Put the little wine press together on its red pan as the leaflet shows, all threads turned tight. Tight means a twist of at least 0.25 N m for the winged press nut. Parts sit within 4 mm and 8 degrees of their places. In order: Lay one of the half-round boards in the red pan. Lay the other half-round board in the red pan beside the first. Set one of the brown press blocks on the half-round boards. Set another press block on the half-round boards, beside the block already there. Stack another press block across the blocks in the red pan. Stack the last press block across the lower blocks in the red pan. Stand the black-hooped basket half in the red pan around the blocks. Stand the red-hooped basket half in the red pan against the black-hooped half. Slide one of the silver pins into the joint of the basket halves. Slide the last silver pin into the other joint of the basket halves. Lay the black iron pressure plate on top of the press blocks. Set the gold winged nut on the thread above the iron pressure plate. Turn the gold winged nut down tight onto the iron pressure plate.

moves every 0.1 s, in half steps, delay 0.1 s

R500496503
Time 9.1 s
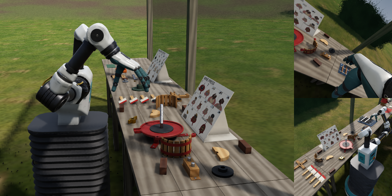C515 R483564530500600500600500508096t515488623i521606624m504606625r487607622l472604602e408574544

R500492503e502500499
R497484503e500490500
R496472501e494476500
R496460501e490460501
R497450503499500498500e487448500
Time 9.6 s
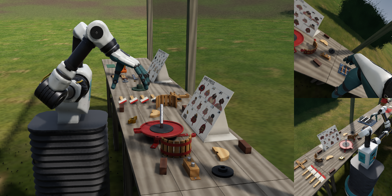C515 R483559530500600500600500508096t515488623i521606624m504606625r487607622l472604602e406568544

R498444504e478428505
R500440503e471412512
R500442503e477416509
R501448502e488438505
R501454502e494450500
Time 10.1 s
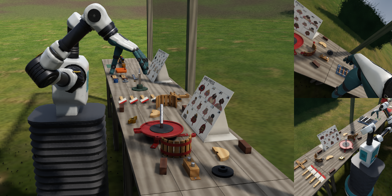C515 R482545531500600500600500508096t515488623i521606624m504606625r487607622l472604602e400547547

R501458502e497458497
R503456503e496452501
R503456503e497454500
R500454503e497452500
R501458504e499458498
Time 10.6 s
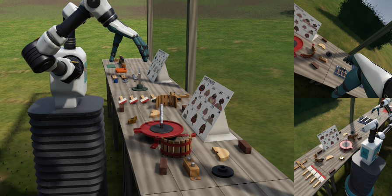C515 R482535530501600500600499508096t515488623i521606624m504606625r487607622l472604602e398534547

R503456503e498452501
R503454503e498450501
R503454503e498452501
R503458503e500456500
R503462503e503464497
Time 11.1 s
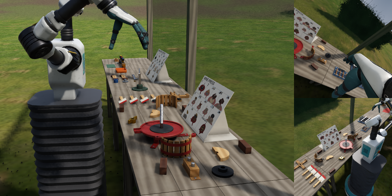C515 R483524530500600500600500508096t515488623i521606624m504606625r487607622l472604602e396520548

R503462503e503464497
R503460503e503462497
R503460503e503462497
R501460504e503464497
R501466504e505472493
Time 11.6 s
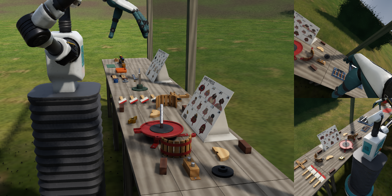C515 R483514530501600500600499508096t515488623i521606624m504606625r487607622l472604602e396510548

R503474503e511490488
R503486503501500502500e511500488
Re508502494
hold
hold
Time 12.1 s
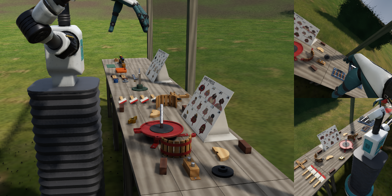C515 R483511530500600501600500508096t515488623i521606624m504606625r487607622l472604602e397509546

hold
hold
hold
R504500502
R507506499500502500500
R513512497500504500500
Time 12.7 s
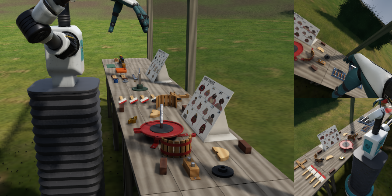C515 R483512530500600500600500508096t515488623i521606624m504606625r487607622l472604602e397509546

R517518496501504502500
R520524496501506502500
R526530497501508502500
R530536495501508502500
R535540494501510502500
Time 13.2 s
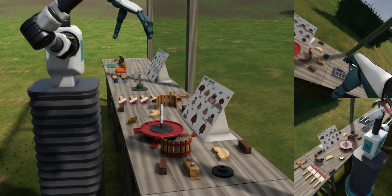C515 R488518528499600502600501502096t515488623i521606624m504606625r487607622l472604602e403516544

R539546496501510502500
R543550498503512500500
R547554503503514500500
R550558507503514500500
R553562510503514500500e542558504
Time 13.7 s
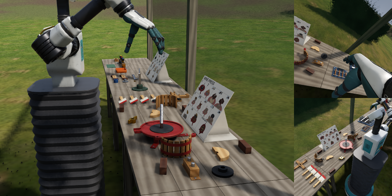C515 R499532527499600505600502492096t515488623i521606624m504606625r487607622l472604602e413530542

R555562516504516499500e552570509
R559564523503516497500e557576515
R560562528505518496500
R562564534505518496500
R563560541505518496500
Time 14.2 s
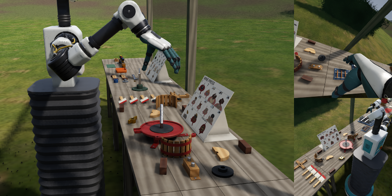C515 R514549531501600509597501477096t515488623i521606624m504606625r487607622l472604602e427549546

R563556549505518493500
R561554556506520492500
R557552562506522492500
R555546569506522492500
R552540571508520491500
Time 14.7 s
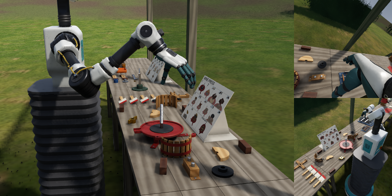C515 R531565545509599514592497460096t515488623i521606624m504606625r487607622l472604602e442569560

R548536572508522491500
R543538566506524492500
R535542551503526497500
R526550533500528506500
R517558520495528512500
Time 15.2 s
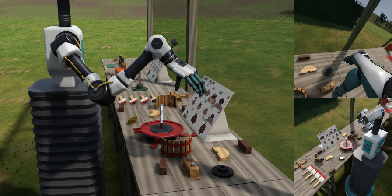C515 R543576561518597516581495441096t515488623i521606624m504606625r487607622l472604602e454582580

R508562512490526516500
R500560513487524519500
R494556515487522522500
R493550519485518523500
R491544523484516521500
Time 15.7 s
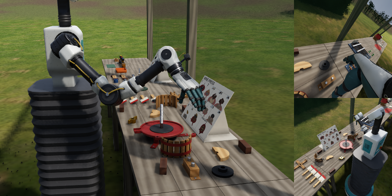C515 R544592563504600505566501425096t515488623i521606624m504606625r487607622l472604602e460587596

R490538529484514521500
R489532530486510520500
R489526530486508517500
R489522530486508517500
R489514530487506516500
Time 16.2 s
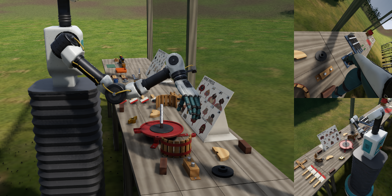C515 R541602570486599493557502418096t515488623i521606624m504606625r487607622l472604602e464589609

R492510528489504512500
R492506525491502511500
R494504521492502509500
R494500518494502505500
R495500512495502504500
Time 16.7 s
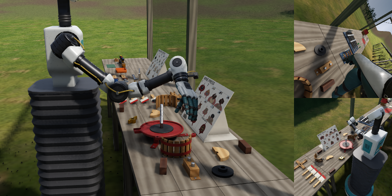C515 R540605576475596485554501416096t515488623i521606624m504606625r487607622l472604602e465589616

hold
hold
hold
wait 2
R495494504
R495492504
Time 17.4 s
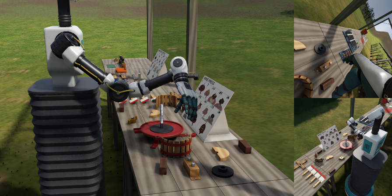C515 R539605577474595484554500416096t515488623i521606624m504606625r487607622l472604602e465589617

hold
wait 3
Rr500499500
Ri501500500m501500500r500480501l501492504
Ri502500500m502500500r501448487l503463506
Ri502500500r502437457l507439486
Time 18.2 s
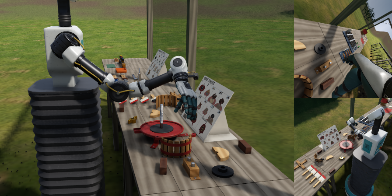C515 R539605577474595484554500416096t515488623i522605624m505606625r488594623l472599605e465589617

Rr502458447l506447460
Rr502486461l505474456
Rr501499487
Rr500500498
Rr500500498
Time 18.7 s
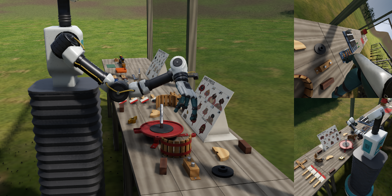C515 R539605577474595484554500416096t515488623i523606624m506606625r490539569l479539564e465589617

Rl500500498 B499503507
B498509518
Rr500500498l500500498 B497516532
Rr500501499l500500498 B495523544
B493528556
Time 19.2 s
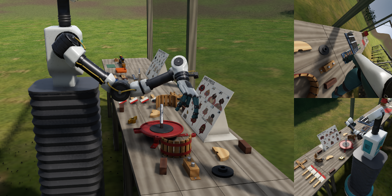C515 R543605590475595482559501419096t515488623i523606624m506606625r490540567l479539561e468589629

B492533565
B491536572
B490538576
B490538578
B490538577
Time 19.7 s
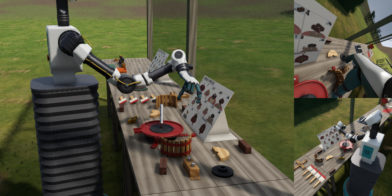C515 R551605648480595476577500437096t515488623i523606624m506606625r490540566l479539560e468589667

B491537575
B491534570
B492531562
B494526553
B496520541
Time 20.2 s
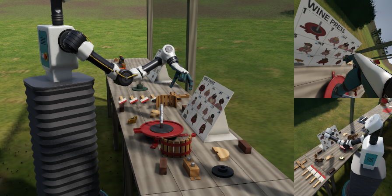C515 R545605705487595472591500458096t515488623i523606624m506606625r490540566l479539560e460589700

B497514529
B498507515
hold
hold
hold
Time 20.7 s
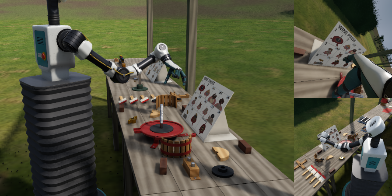C515 R540605720489595471594500465096t515488623i523606624m506606625r490540566l479539560e458589708

hold
hold
hold
hold
hold
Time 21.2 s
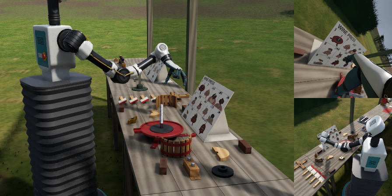C515 R540605720489595471594500465096t515488623i523606624m506606625r490540566l479539560e457589708

R497498500t500501500i500498501m500499500
R490506503500504500500t500504501i500496501m500498500l500500499
R479518510500508500500t500513503i500492502m500493501r500500498l500500498
R467536517500516500500t500502501i501500500m500498500r500499500l500500499
R454550523500524500500
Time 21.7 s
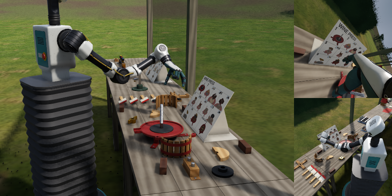C515 R538608721488595472592500461091t515495625i523600626m506602626r490540565l478539559e455590709

R445566528500528500500r500500501l500500501
R439576530499532498500
R436578533499532498500t500499500
R436580533500532500500
R438580532500532500500
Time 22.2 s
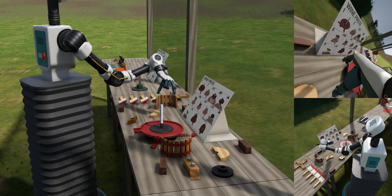C515 R524627729481595476579500438096t515491624i524603625m506603625r490540566l478539560e445595715

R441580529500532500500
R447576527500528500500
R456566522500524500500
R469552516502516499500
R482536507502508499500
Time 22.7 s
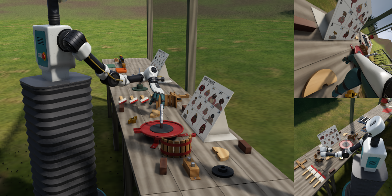C515 R511647736476595481561499421096t515490624i524603625m506603625r490540566l478539560e441595720

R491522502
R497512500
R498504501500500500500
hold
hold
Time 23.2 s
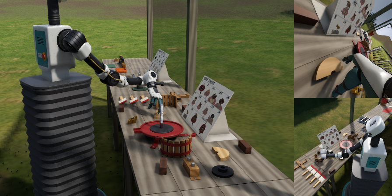C515 R509652737475595482559500419096t515491624i524603625m506603625r490540566l478539560e441594720

hold
R502490496
R511486491
R524480485500498500500
R530480483
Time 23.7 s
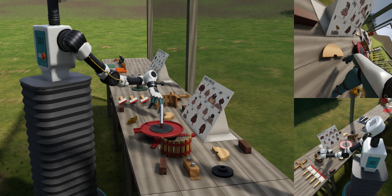C515 R511651736475595482559500419096t515491624i524603625m506603625r490540566l478539560e443594719

R522494486
R508510494
R497512497
R496506501
hold
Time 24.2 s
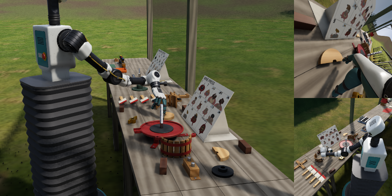C515 R515652733475595481560500420096t515491624i524603625m506603625r490540566l478539560e445592719

hold
hold
R502492490
R508486478
R512480464500498500500
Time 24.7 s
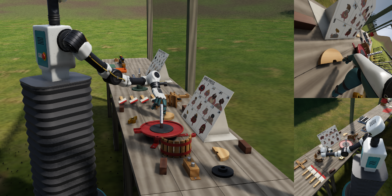C515 R516651731475595481560500420096t515491624i524603625m506603625r490540566l478539560e445593717

R513480460
R511482467
R508486478
R502490490
hold
